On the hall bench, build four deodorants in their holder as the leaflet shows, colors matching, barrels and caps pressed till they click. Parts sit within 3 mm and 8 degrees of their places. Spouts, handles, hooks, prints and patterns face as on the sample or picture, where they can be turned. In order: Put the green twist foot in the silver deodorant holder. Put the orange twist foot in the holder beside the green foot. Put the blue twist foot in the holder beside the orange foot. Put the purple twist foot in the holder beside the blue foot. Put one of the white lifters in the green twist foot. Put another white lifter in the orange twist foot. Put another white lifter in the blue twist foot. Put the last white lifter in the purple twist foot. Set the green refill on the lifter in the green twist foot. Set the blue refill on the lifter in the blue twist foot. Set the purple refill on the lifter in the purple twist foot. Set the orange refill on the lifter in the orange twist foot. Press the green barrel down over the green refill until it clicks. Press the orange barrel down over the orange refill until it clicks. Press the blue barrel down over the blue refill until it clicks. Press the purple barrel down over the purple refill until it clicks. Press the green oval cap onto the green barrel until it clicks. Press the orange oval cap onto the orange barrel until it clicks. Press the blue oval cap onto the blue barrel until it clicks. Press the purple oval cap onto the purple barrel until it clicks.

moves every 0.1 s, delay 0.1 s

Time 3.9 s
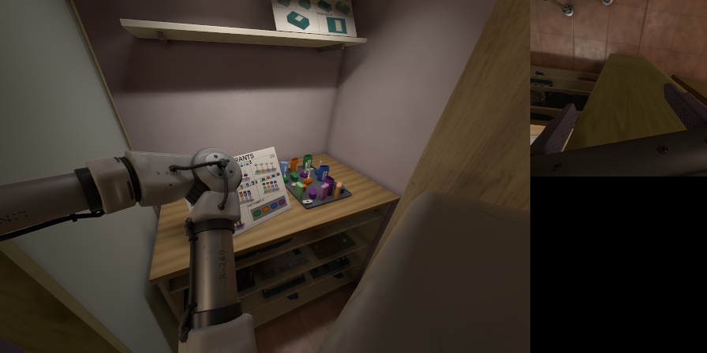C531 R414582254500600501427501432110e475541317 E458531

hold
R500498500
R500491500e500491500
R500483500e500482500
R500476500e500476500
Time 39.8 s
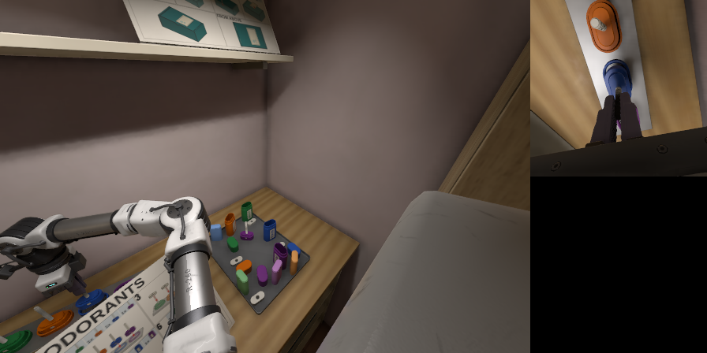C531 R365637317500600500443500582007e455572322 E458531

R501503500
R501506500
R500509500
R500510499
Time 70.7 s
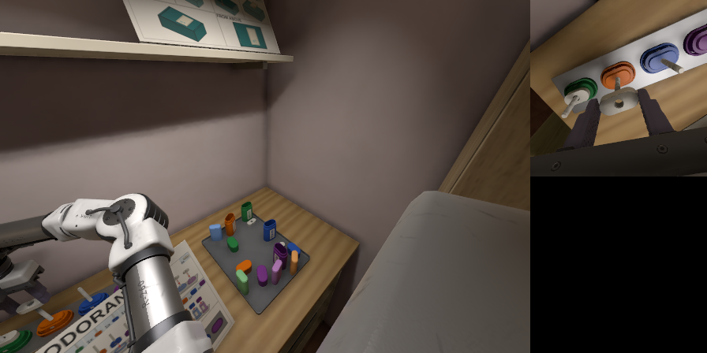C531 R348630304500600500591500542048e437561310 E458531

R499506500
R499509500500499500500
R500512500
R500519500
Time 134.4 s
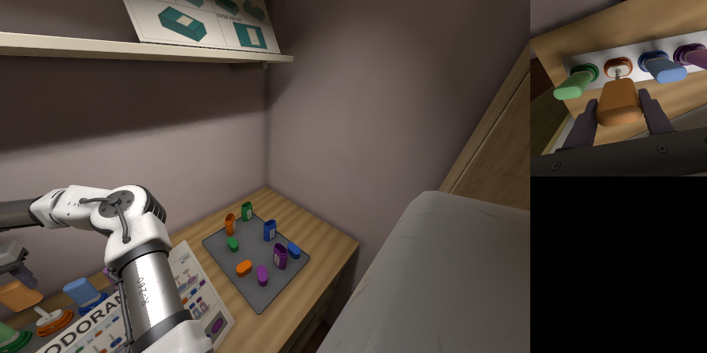C531 R348615304500600500577500564049e438556309 E458531

R500495500500450500500
R500496500501449500500
R500496500501449500500
R499497500500449500500
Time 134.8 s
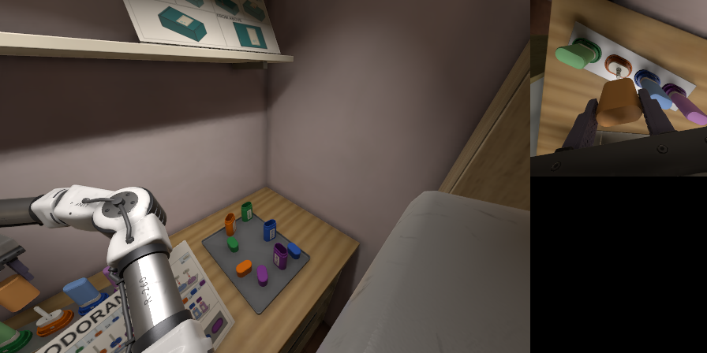C531 R348612304500600500517500598049e438557309 E458531

R498500501500449500500
R499502501500449500500
R500503500500449500500
R500503500500449500500
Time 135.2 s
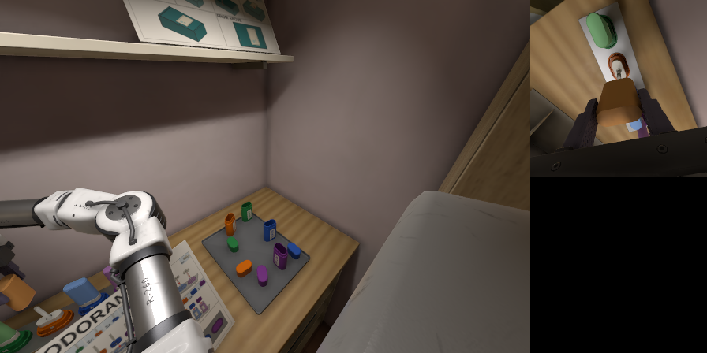C531 R348612304500600500447500585049e437560310 E458531

R500504500501449500500
R500504500501449500500
R500504500500449500500
R500504500500449500500
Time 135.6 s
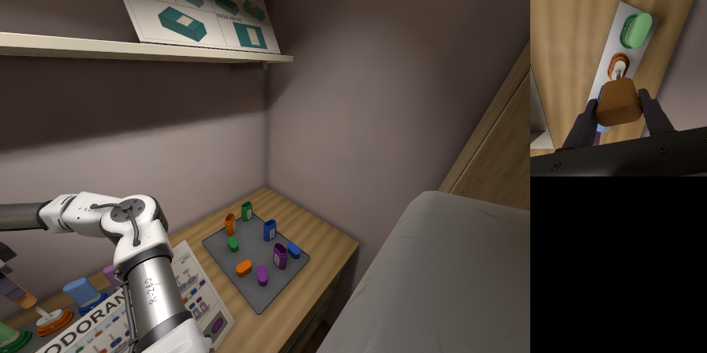C531 R348614304500600500404500527049e437563310 E458531

R500505500500449500500
R500505500500451500500
R500509500500461500500
R500512500501474500500
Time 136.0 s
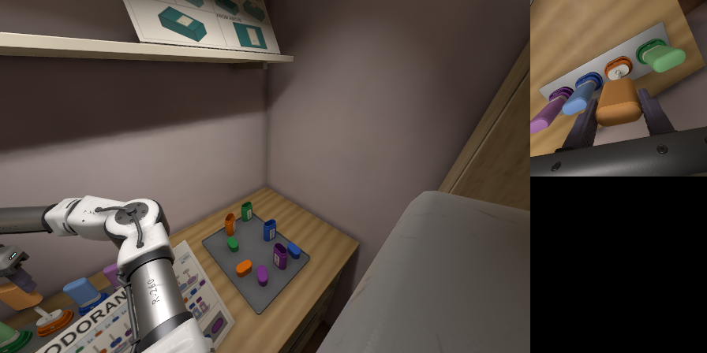C531 R348616304500600500409500458049e437566311 E458531

R500509500501487500500
hold
hold
hold
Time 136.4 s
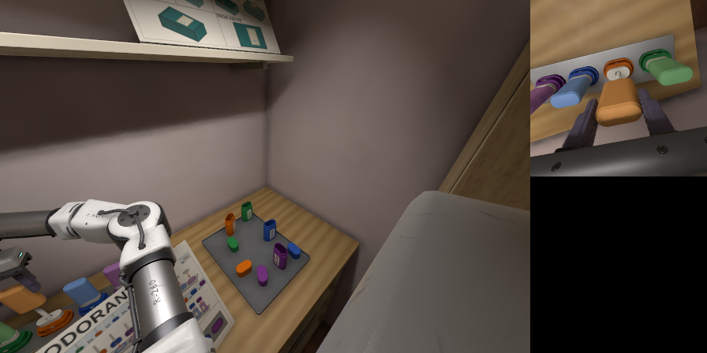C531 R348619304500600500418500443049e437568312 E458531

Re500489498
Re500477495
Re501472493
Re500474492
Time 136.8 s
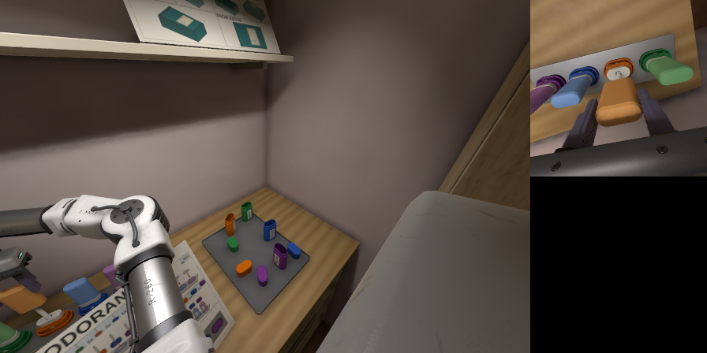C531 R348619304500600500418500443049e437563311 E458531

R499499500e500477491
Re499484493
R500499500
hold
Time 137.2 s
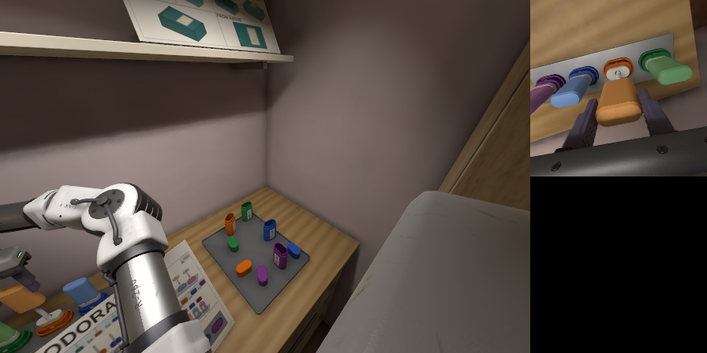C531 R347619304500600500417500444049e437554307 E458531

hold
hold
R500503500500499500500
R500506500
R500509500500499500500
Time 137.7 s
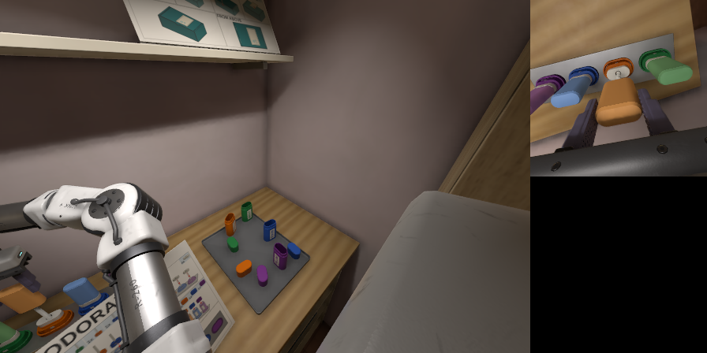C531 R348619304500600500418500443049e437554307 E458531

R500511500
R501517500
R500522501
R500525501
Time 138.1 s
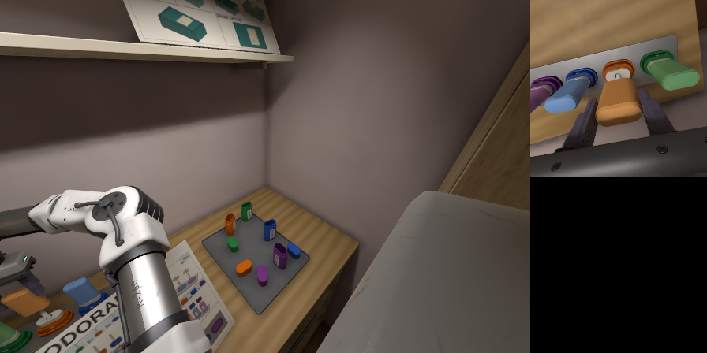C531 R348625304500600500418500442049e437556308 E458531

R500524500
R500519499
R500513500
R500507500
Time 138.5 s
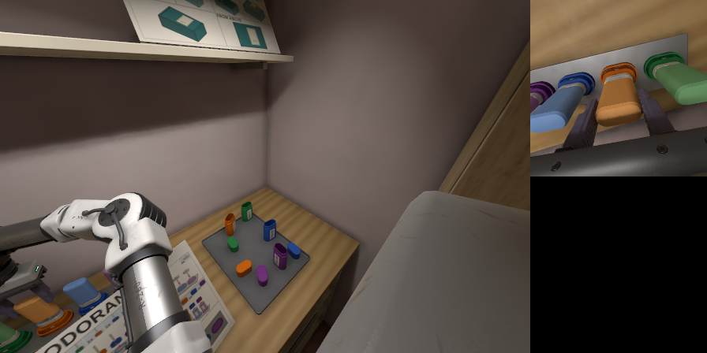C531 R348634304500600500418500442049e436561309 E458531

R500502500
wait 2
R500500500500500500510
R500500500500500500508
hold
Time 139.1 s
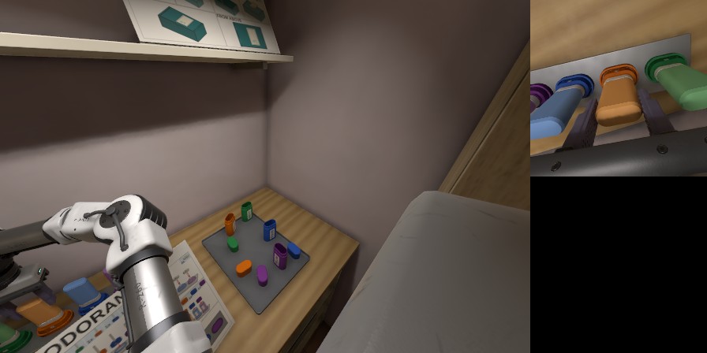C531 R348636304500600500418500442049e436562309 E458531

hold
hold
hold
R500493500
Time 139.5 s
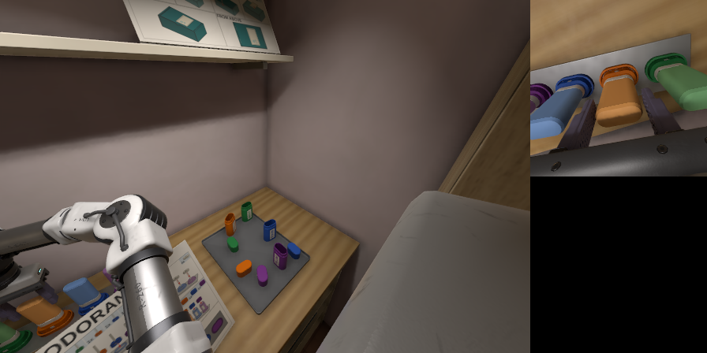C531 R348636304500600500418500442057e436562309 E458531

R500481500
R505473504500501500500
R514473511500502500500
R526481523500505500500
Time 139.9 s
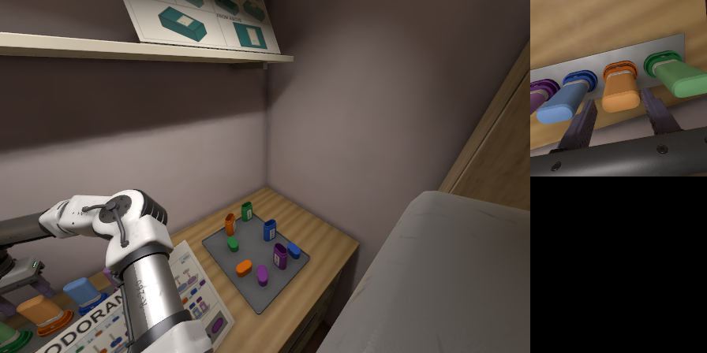C531 R349628306500600500418500443057e437559309 E458531

R539490535499508500500
R548497542499511500500
R552500544500513500500e550498521
R552500544500515499500e549502518
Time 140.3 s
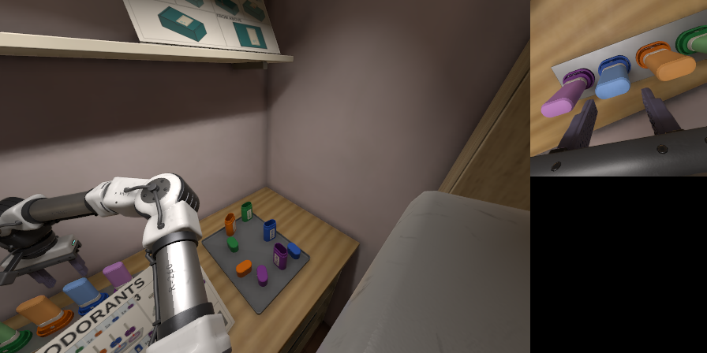C531 R366624320499600500411499454057e452554316 E458531

R551500544500516499500
R551500544500516500500
R551501544500517500500
R552500544500518500500
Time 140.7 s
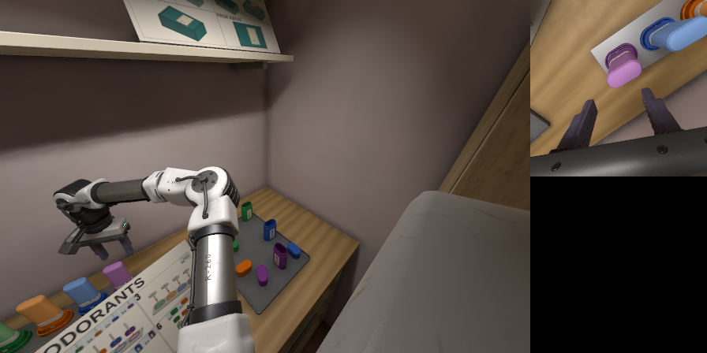C531 R387624338499600500403500475057e473553322 E458531

R551500544500519499500
R551500544500519499500e538510504
R551500544500519500500
R552501544500519500500
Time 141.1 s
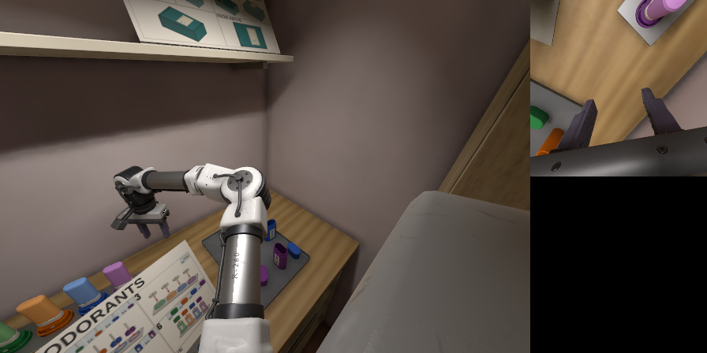C531 R409624356500600500400500502057e490554324 E458531

R552500544500519500500
R551500543500519500500
R551500544500519500500
R551501544500518499500
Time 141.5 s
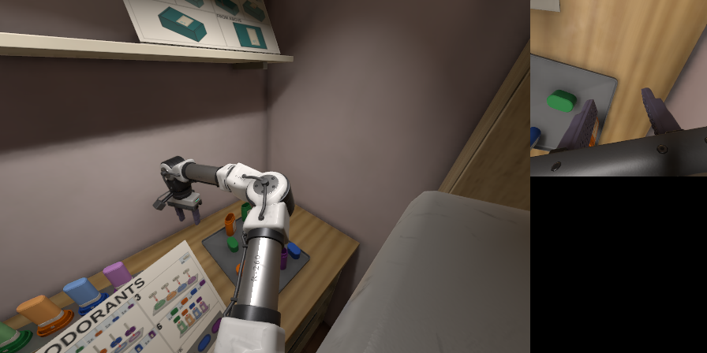C531 R430624375499600500405499530057e503557324 E458531

R552501543500518499500
R551500543501517500500
R552499544501516500500
R551500544500514500500
